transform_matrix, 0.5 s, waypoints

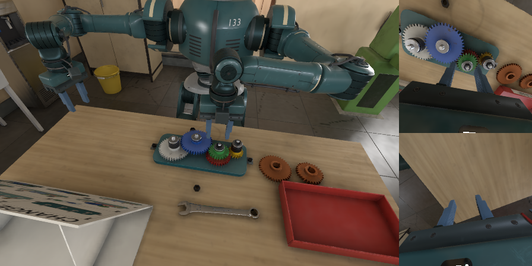R 365 -410 121, -1 0 -100, 97 -25 -1, 46. L 409 55 107, 0 0 -100, -13 99 0, 44. Base. Camera 822 56 502, -71 -10 -69, -16 99 3
right matrix: 0.249 0.968 -0.006 0.365 0.968 -0.249 0.000 -0.410 -0.002 -0.006 -1.000 0.121; gripper: 0.046
left matrix: -0.992 -0.127 0.001 0.409 -0.127 0.992 0.001 0.055 -0.001 0.000 -1.000 0.107; gripper: 0.044
base: 0.000 0.000 0.000

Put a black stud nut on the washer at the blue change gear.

right matrix: 0.249 0.968 -0.006 0.365 0.968 -0.249 0.000 -0.410 -0.001 -0.006 -1.000 0.121
left matrix: -0.377 -0.926 -0.007 0.358 -0.926 0.377 0.004 0.009 -0.001 0.008 -1.000 0.099
